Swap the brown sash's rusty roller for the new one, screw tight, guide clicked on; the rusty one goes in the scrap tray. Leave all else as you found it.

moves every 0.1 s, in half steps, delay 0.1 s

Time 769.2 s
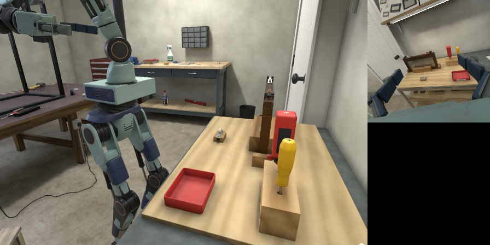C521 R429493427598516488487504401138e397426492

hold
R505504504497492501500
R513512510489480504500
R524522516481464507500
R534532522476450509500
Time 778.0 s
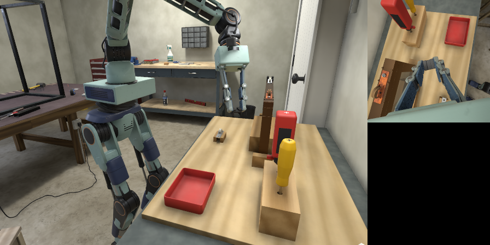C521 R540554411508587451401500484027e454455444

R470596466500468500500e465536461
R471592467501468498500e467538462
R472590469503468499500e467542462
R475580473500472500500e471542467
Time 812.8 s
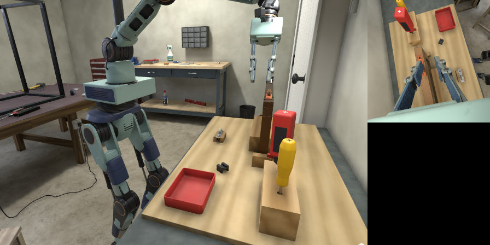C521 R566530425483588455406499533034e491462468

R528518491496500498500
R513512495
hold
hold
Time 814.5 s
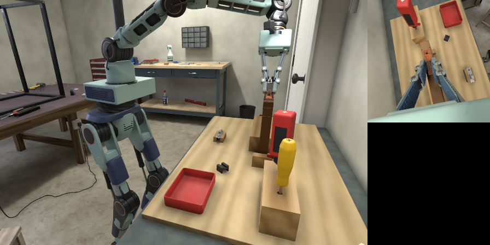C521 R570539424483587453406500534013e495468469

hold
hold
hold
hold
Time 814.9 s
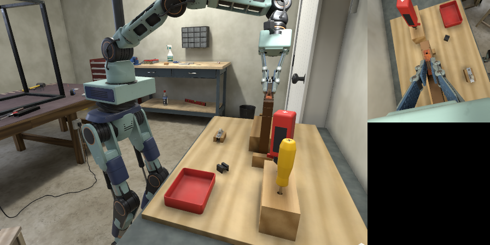C521 R570539424483587453406500534013e495468469

R500482500
R498464499
R488454497500498500500e486482496
R476458489500496500500
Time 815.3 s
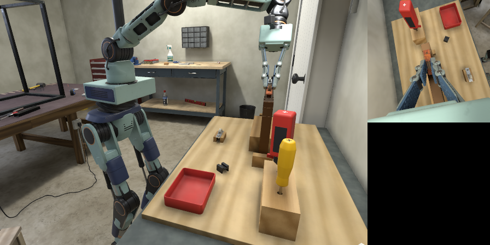C521 R569532424484587453406500534013e493465469

R447472473500490500500
R421488461502484501500
R405506453502480501500
R405520449502480501500
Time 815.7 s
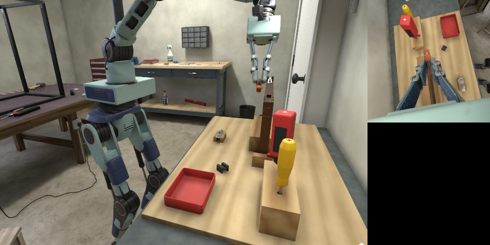C521 R557529417488587452403500525013e482455464

R415536447502480501500e416462472
R423548442502480501500e430478469
R429560440502480501500e440488472
R432562442502482501500e448494473
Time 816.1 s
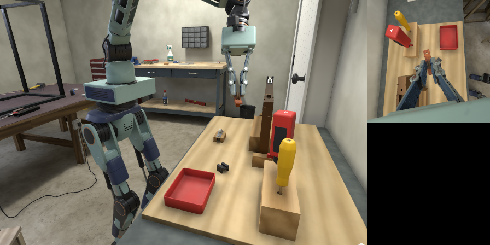C521 R538538405496587451400500509013e463445458

R433564440500482500500e451500473
R433564440500480500500e454504472
R433566440500480500500e455510470
R435564441500480500500
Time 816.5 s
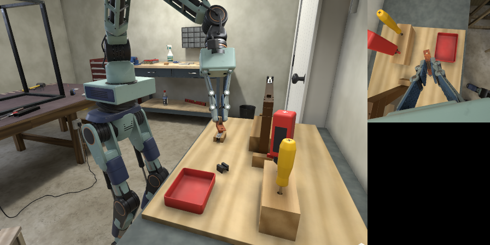C521 R522554390504587451400500493013e450446451

R433564440500480500500
R432564442500480500500
R442562450500482500500
R453560458500484500500
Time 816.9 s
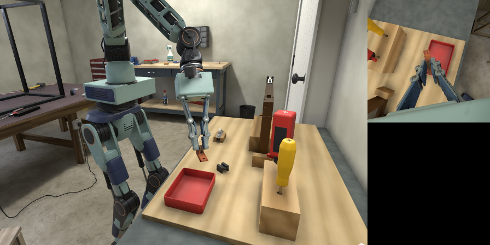C521 R509568377511587452402500478013e442450444

R471550473e484528473
R484536486
R497516496
hold
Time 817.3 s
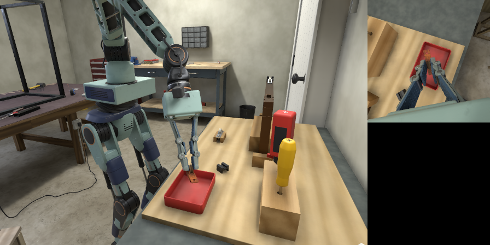C521 R504576374513587453403500475013e440454440

hold
R500500500
R500502500500498500500
R500516500
R500530500
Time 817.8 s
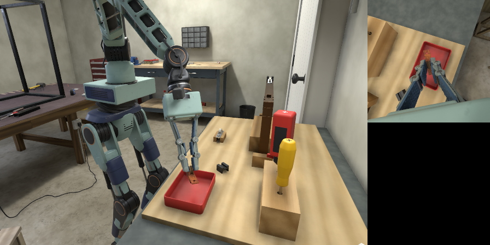C521 R505576374513587452403500474013e440455439

R500538500
R498536499
R500528500
R500522500
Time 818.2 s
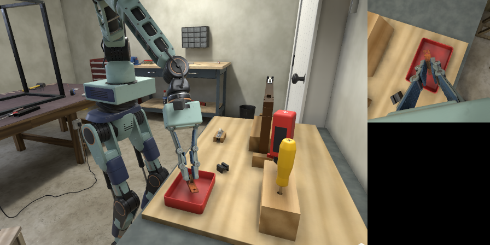C521 R504584374513587453403500474013e443460437

R500512500
hold
hold
R499504502500500500515
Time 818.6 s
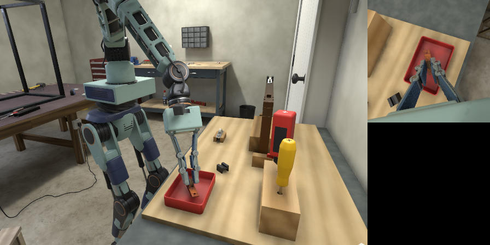C521 R505586374513587452403500474013e444460436

hold
R500502500
hold
hold
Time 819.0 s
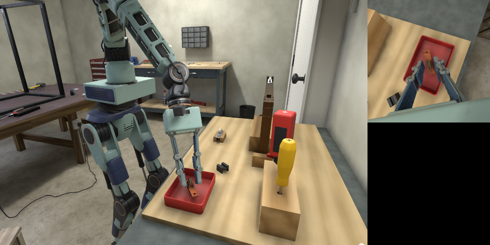C521 R505586374513587452404500474028e444460436

hold
R500480500
R502458505500502500506
R512446530500508500500e496464527
R526450563500512500500e511460534
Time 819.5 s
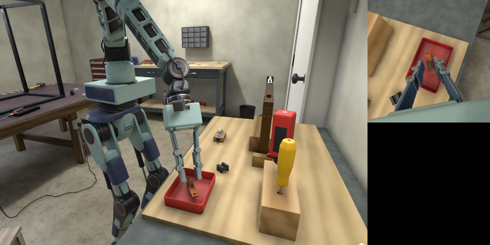C521 R505580375513587452403500475032e443455440

R535470585500516500500
R539488596500520500500
R543500602502522501500
R542498604500522500500
